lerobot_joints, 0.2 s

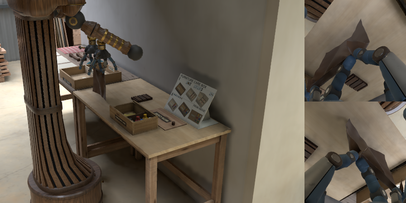R joints 35 62 -107 136 58 -99 13, 371 -19 1113, 0 0 -100, 0 100 0, 0, tips 0 -5 179, 116 0 177, 0 15 178, -115 0 177. L joints 53 76 -118 144 59 -86 6, 370 150 1113, 0 0 -100, -1 100 0, 1, tips 0 8 178, 116 0 177, 0 -12 178, -116 0 177. Torso joints 599. Base. Camera -839 -2602 2045, 50 77 -39, 84 -54 1
{"right_j1.pos": 34.7, "right_j2.pos": 61.5, "right_j3.pos": -107.1, "right_j4.pos": 135.7, "right_j5.pos": 57.8, "right_j6.pos": -99.2, "right_j7.pos": 12.7, "right_grip.pos": 0, "right_thumb_x.pos": 0.0, "right_thumb_y.pos": -4.7, "right_thumb_z.pos": 178.8, "right_index_x.pos": 115.7, "right_index_y.pos": 0.0, "right_index_z.pos": 177.3, "right_middle_x.pos": -0.1, "right_middle_y.pos": 14.8, "right_middle_z.pos": 177.5, "right_ring_x.pos": -115.4, "right_ring_y.pos": -0.3, "right_ring_z.pos": 177.1, "left_j1.pos": 52.9, "left_j2.pos": 75.7, "left_j3.pos": -117.8, "left_j4.pos": 143.6, "left_j5.pos": 59.0, "left_j6.pos": -86.3, "left_j7.pos": 5.8, "left_grip.pos": 0, "left_thumb_x.pos": 0.0, "left_thumb_y.pos": 8.4, "left_thumb_z.pos": 177.6, "left_index_x.pos": 115.7, "left_index_y.pos": -0.2, "left_index_z.pos": 177.0, "left_middle_x.pos": -0.3, "left_middle_y.pos": -12.0, "left_middle_z.pos": 177.5, "left_ring_x.pos": -115.6, "left_ring_y.pos": 0.0, "left_ring_z.pos": 177.2, "t1.pos": 598.5, "forward.pos": 0.0, "left.pos": 0.0, "turn_left.pos": 0.0}

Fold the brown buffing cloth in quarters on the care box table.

{"right_j1.pos": 34.3, "right_j2.pos": 62.6, "right_j3.pos": -107.5, "right_j4.pos": 136.8, "right_j5.pos": 58.8, "right_j6.pos": -98.9, "right_j7.pos": 14.4, "right_grip.pos": 0, "right_thumb_x.pos": 0.0, "right_thumb_y.pos": 1.8, "right_thumb_z.pos": 175.0, "right_index_x.pos": 115.6, "right_index_y.pos": 0.0, "right_index_z.pos": 177.3, "right_middle_x.pos": -0.1, "right_middle_y.pos": 7.7, "right_middle_z.pos": 174.5, "right_ring_x.pos": -115.5, "right_ring_y.pos": -0.3, "right_ring_z.pos": 177.0, "left_j1.pos": 52.6, "left_j2.pos": 75.6, "left_j3.pos": -117.6, "left_j4.pos": 144.7, "left_j5.pos": 59.3, "left_j6.pos": -87.1, "left_j7.pos": 7.0, "left_grip.pos": 0, "left_thumb_x.pos": 0.0, "left_thumb_y.pos": 4.1, "left_thumb_z.pos": 174.9, "left_index_x.pos": 115.3, "left_index_y.pos": -0.2, "left_index_z.pos": 177.1, "left_middle_x.pos": -0.2, "left_middle_y.pos": -4.9, "left_middle_z.pos": 173.7, "left_ring_x.pos": -116.3, "left_ring_y.pos": 0.0, "left_ring_z.pos": 176.6, "t1.pos": 599.0, "forward.pos": 0.1, "left.pos": 0.0, "turn_left.pos": 0.0}
